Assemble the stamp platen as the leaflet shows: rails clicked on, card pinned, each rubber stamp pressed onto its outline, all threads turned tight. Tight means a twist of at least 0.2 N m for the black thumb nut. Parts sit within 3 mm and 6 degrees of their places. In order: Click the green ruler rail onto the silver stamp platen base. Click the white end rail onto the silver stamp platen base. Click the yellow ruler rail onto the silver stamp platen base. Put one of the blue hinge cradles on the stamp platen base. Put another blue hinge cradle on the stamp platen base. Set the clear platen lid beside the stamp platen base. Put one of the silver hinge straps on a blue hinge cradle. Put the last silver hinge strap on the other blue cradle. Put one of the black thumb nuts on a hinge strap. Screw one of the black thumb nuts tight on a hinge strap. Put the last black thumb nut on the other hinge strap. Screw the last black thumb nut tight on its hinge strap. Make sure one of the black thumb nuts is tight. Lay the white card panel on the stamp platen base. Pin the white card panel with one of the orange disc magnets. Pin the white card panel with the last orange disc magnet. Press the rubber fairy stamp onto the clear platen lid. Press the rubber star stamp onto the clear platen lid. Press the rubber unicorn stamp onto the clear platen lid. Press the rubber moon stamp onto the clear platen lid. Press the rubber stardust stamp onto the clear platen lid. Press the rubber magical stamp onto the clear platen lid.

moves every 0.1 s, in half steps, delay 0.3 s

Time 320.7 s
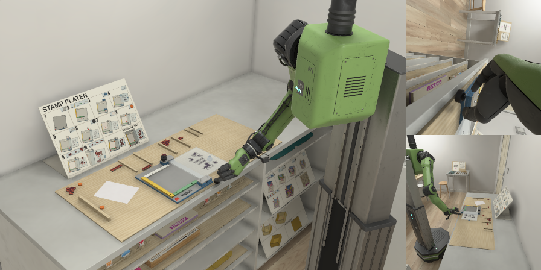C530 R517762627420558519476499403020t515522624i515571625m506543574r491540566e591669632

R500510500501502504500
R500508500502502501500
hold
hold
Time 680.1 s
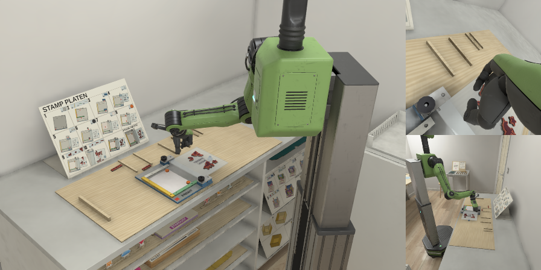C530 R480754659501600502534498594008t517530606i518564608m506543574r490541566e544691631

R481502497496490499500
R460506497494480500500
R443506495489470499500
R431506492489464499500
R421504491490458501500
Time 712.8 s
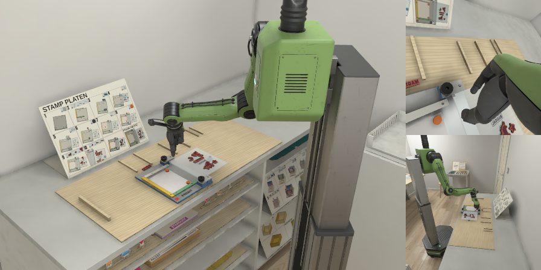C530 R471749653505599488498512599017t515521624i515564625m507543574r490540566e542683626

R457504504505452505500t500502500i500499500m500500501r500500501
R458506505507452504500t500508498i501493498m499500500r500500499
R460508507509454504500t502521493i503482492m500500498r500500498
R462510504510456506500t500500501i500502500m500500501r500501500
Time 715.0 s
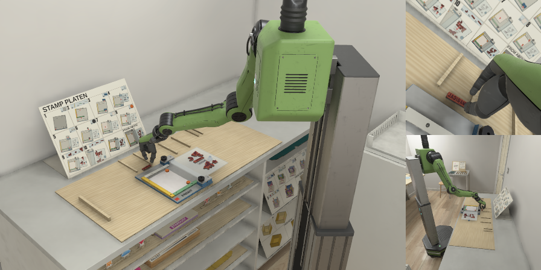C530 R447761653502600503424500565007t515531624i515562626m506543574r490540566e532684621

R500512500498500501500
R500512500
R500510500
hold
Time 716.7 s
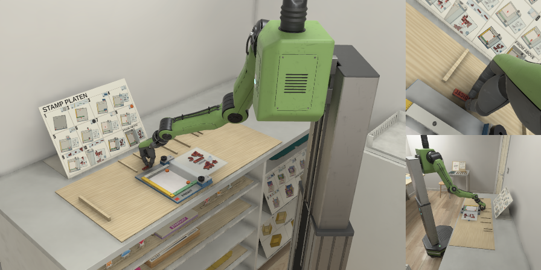C530 R447765653501600501424500564000t515536624i516556625m506544571r490540563e530684619

R496502501
R489500505m500500497r500501498
R482500509500502500500
R478502512
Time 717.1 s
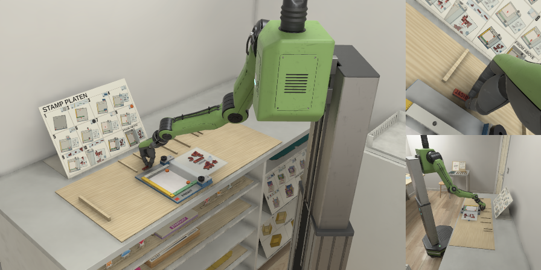C530 R447765653501600501424500564000t515537624i516556626m506544568r490540559e529684619

R480504512500502500500t501506498i501496499r500501499
R479504514t502509497i501496498m500501498
R479504514i500497499r500501498
R486504510i500497499m500501498
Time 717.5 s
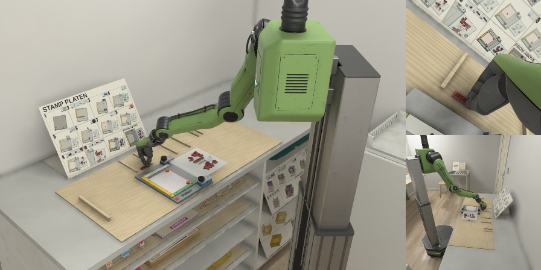C530 R443764654501600501425500566000t513536624i517549624m506544566r490542558e524683619

R502502499r500501499
Rm500500499
hold
hold
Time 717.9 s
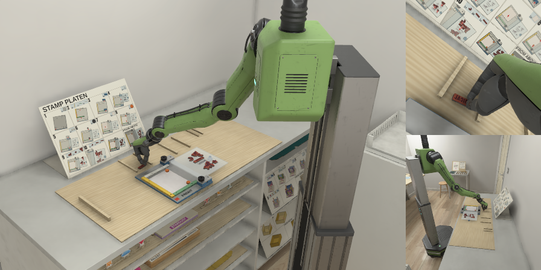C530 R441765655501600501424500566000t513539623i517549624m506545563r490543556e521682619

Rr500500499
Rt502506499
Rt502501500i500502500m500500502r500499503
Rt502495501i499509501m500499508r500499506
Rt501491501i498512501m500499509r500498509
Rt501490501m500499507r500498507
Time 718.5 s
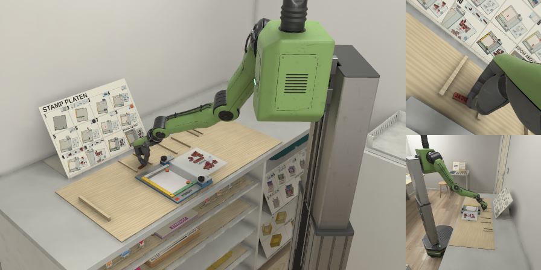C530 R441765655501600501424500565000t513540623i517550624m506545563r490543556e522682619

Rt501490501
Rt502493501m500500502
Rt502496500
Rt501500500
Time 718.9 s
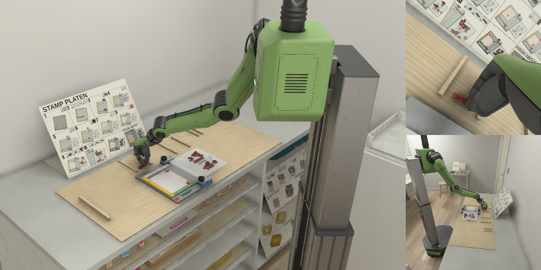C530 R442765655501600501424500565005t514532624i515562625m506544573r490540565e522682619

Rt499502500
R500498500t499503500
R500494500
R500486500501500498500
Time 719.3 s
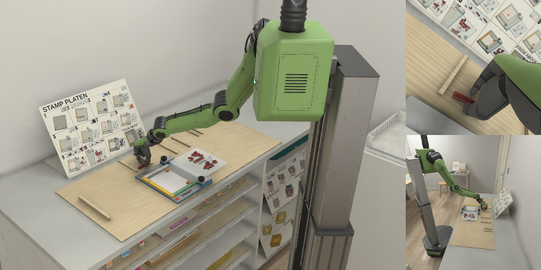C530 R442765655501600501424500566010t516528624i515563625m506544574r490540566e522682619

R500476500
R499468498504500499500
R501466498
R500470500503500497500
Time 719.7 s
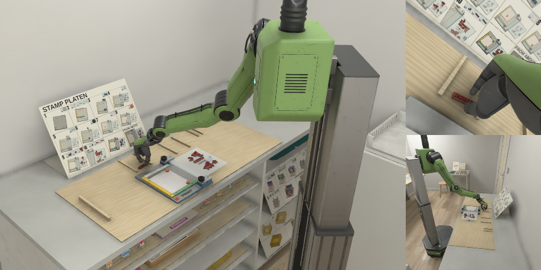C530 R442763656502600502424500566008t515530624i515563625m506544574r490540566e524682620

R500484500
hold
hold
hold
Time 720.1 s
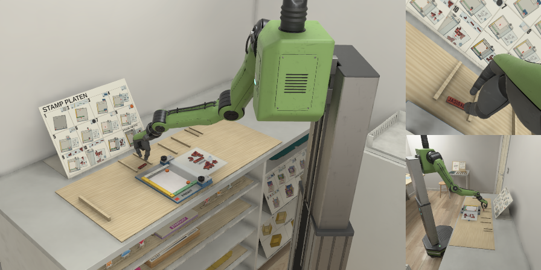C530 R442756656504600504424500566007t515531624i515563625m506544574r490540566e527683621

hold
R500466500502502499500
R500436500505504496500
R500452500
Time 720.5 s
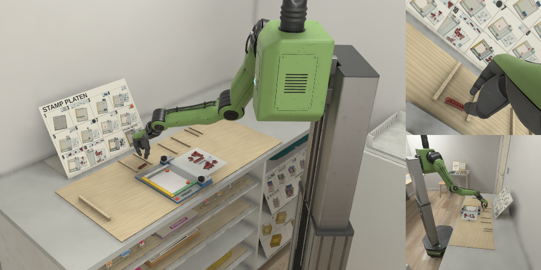C530 R442756655504600504425500566007t515531624i515563625m506544574r490540566e526683621

R502484499
hold
hold
hold
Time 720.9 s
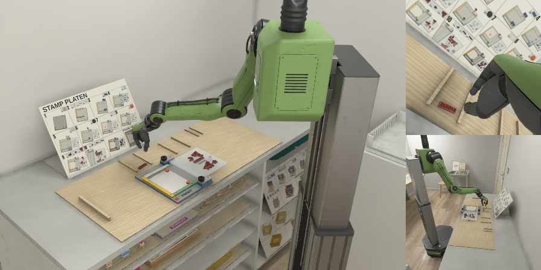C530 R442747656505600506426500567007t515531624i515563625m506544574r490540566e529682624

hold
Rt500499501i500503501
Rt500490502i499513502
Rt500475502i499528502
Rt500465499i500535498
Rt500468497i501528496
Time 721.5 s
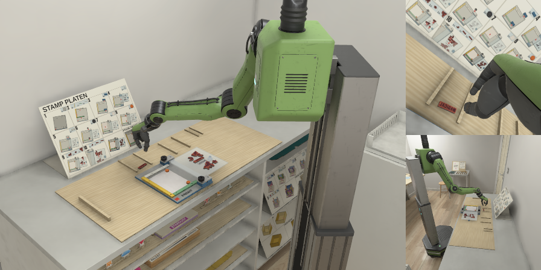C530 R442747656505600506426500567009t515530625i515564626m506544574r490540566e529682624

hold
hold
hold
hold
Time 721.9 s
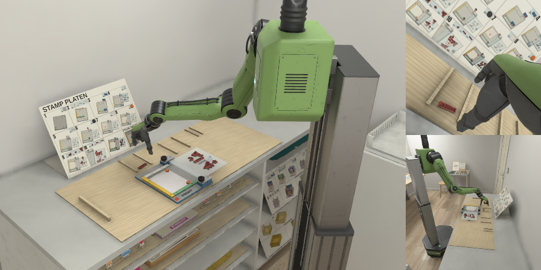C530 R442747656505600506426500567065t515492624i515602625m506544574r490540566e529682624

hold
B500500494
B500500483
B500500469
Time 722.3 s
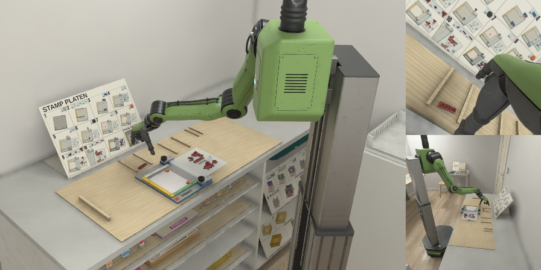C530 R442747656505600506426500567071t515488623i515605624m506544574r490540566e529682624

R502500501 B500500457
B500500446
R502500501 B500500437
B500500430
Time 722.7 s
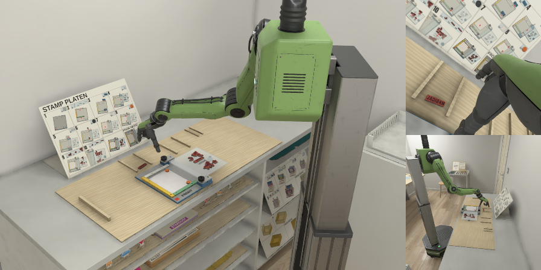C530 R452747666506600506431500573071t515488623i515605624m506544574r490540566e536682627

R502500499 B500500427
R502500499 B500500425
B500500425
B500500428
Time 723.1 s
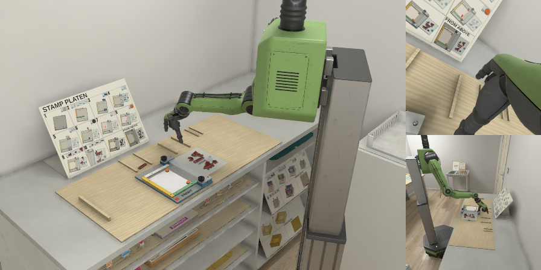C530 R480747687507600505448500585071t515488623i515605624m506544574r490540566e554682631

B500500433
B500500440
B500500450
R498498501 B500500461
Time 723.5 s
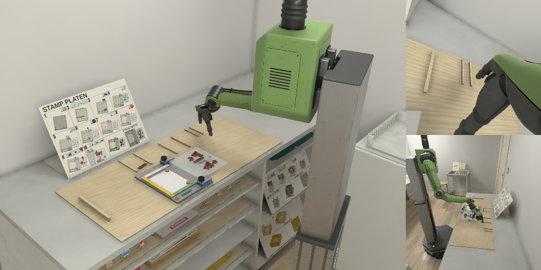C530 R514747703508600503467500595071t515488623i515605624m506544574r490540566e574682632

B500500473
R498500501 B500500486
R496500499
hold
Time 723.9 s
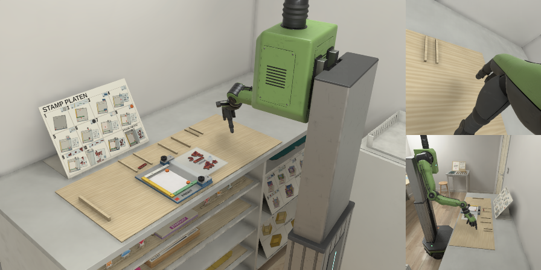C530 R534747708508600502479500598071t515488623i515605624m506544574r490540566e585682631

hold
hold
hold
R500500500
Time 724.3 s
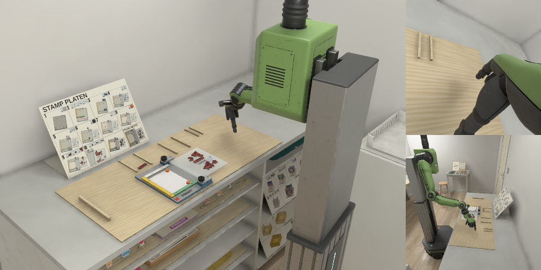C530 R534747708508600502480500598071t515488623i515605624m506544574r490540566e585682631

R493500498500498500500t500509501i500491501
R472502487498494501500t500516501i500484499
R447504475496488499500t500515498i500485496
R424504465494482500500t500511493i500486487
R405500458494478500500t501512485i501488484
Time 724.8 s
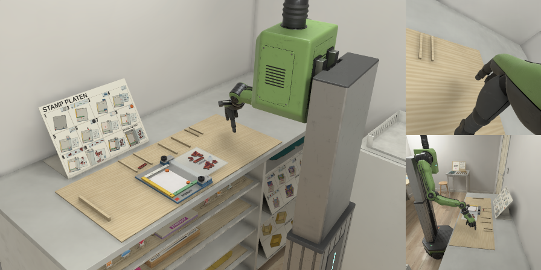C530 R532748707508600501478500598057t515497624i515595625m506544574r490540566e584683630

R395496450492474502500t501510485i501489488
R388492448494472502500t501511489i501490495
R387486446494470502500t501511496i501489500
R387480444497470503500t501511499i501495500
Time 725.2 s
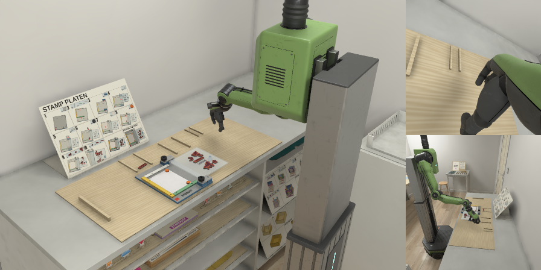C530 R513748699507600497462505592031t516514611i516577608m506544574r490540566e571684627

R388474442497468503500t501509500i501495500
R390470441499468502500t499499499i500497498
R392466441499468504500t500506497i502488495m500500497r500501498
R394462438499468504500t500499500i500499501m500499500r500500501
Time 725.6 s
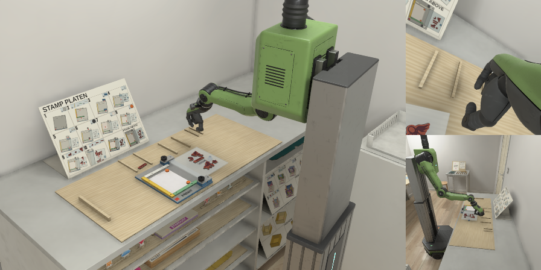C530 R489744687507600496442507581014t517527607i517567608m506544574r490540566e556683623

R397456437502468506500t501501501m500500501r500500501
R401454436504468505500t501501500i500500501m500500501r500500501
R406452439504470505500t501511496i502490495m500500498r500500497
R416452443504472505500t500501500i500501500m500500501r499500500
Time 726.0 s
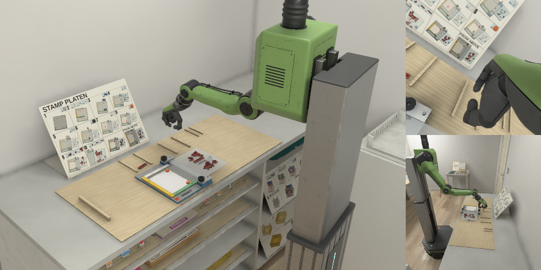C530 R466735674505600497424505565010t517528606i518563607m506543574r490540566e542680618

R433460452503478503500i499505502m500500501r500500501
R452470463503484503500
R476484480
R493494491501498502500
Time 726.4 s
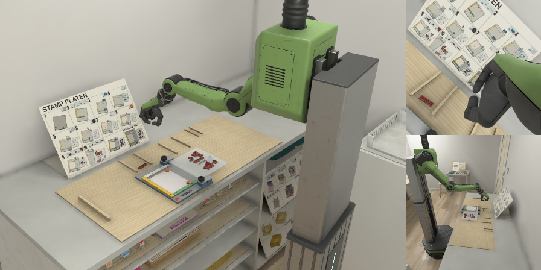C530 R448726663502600501412501548006t518532605i518562607m507543574r490540566e531674614

hold
hold
hold
hold
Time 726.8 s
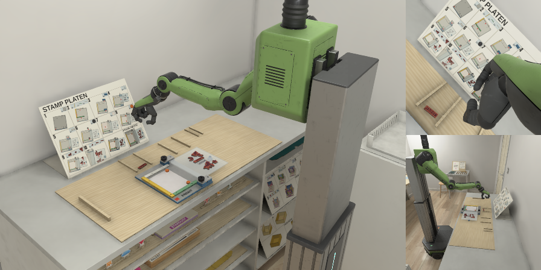C530 R445723660500600502410500544009t518530606i518564608m507543574r490540566e529674613

R500504500
R500514500e498512501
R500528500e498528501
R500540500e498538501
R500550500e499538502
R500546500e499536502
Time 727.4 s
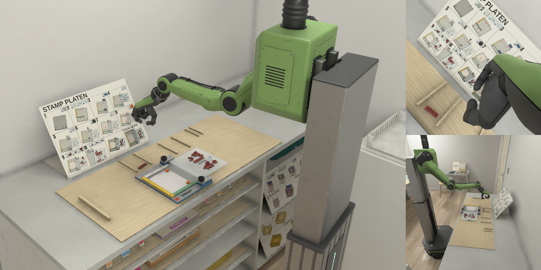C530 R445726660500600502410500544009t518530606i518564608m507543574r490540566e529677613

R500536500e498536501
R500536500e498538501
R500538500e498538501
R500536500e498538501
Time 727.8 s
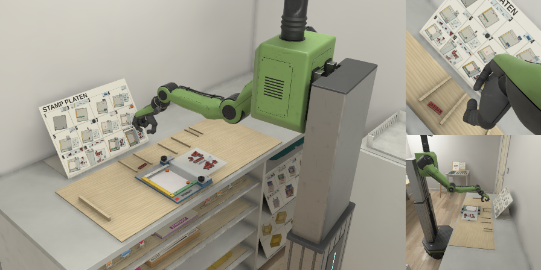C530 R445737660500600502410500544009t518530606i518564608m507543574r490540566e529685613

R500536500e498538501
R500538500e498538501
R500538500e498538501
R500536500e500538500
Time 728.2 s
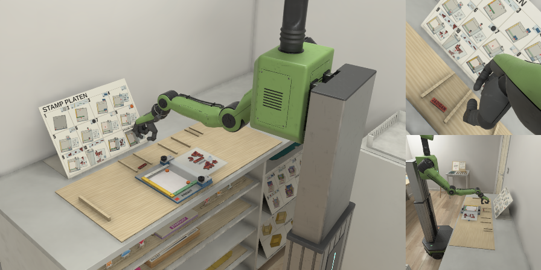C530 R444744660500600502410500544009t518530606i518564608m507543574r490540566e529693613

R500536500e500538500
R500536500e500538500
R500532500e500540500
R500518500e500532500
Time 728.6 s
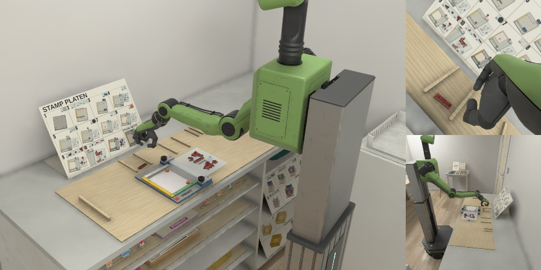C530 R444753660500600502410500544009t518530606i518564608m507543574r490540566e529701613

hold
hold
hold
hold
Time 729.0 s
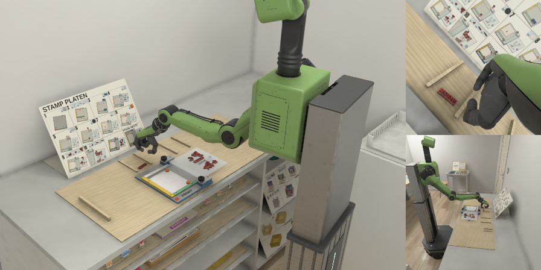C530 R444757661500600502410500544009t518530606i518564608m507543574r490540566e529708613

hold
R498512494
R494524487498498499500
R493530483
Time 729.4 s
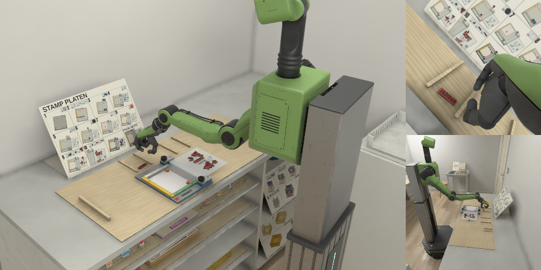C530 R444757660500600502410500544009t518530606i518564608m507543574r490540566e529707613

R494528485498500501500
R494528485498500501500
R494526487498500501500
R495520491
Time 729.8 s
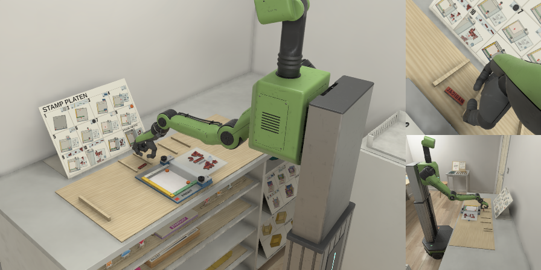C530 R443763658501600500410501544009t518530606i518564608m507543574r490540566e528707612

R499516496
R500514500
R501514502
R500512500
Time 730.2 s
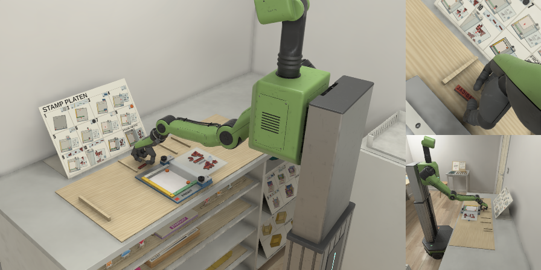C530 R442768655501600499410501543009t518530606i518564608m507543574r490540566e527706612

R500508500
hold
R500502500
hold
